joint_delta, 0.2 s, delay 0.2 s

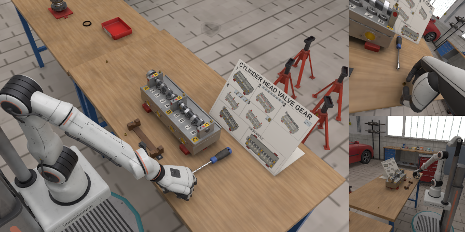R joints 55 -8 138 35 23 -63, 370 -325 9, 0 0 -100, 84 -55 0, 6, tips 24 47 154, 25 87 156, 9 62 105, -14 57 94, -31 55 85. Torso joints 377. Base. Camera -43 -783 1178, 43 49 -76, 75 -66 0

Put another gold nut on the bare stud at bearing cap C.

R501507495512505476499t500500500i500500500m500500500r500500499l500500499 B500500500
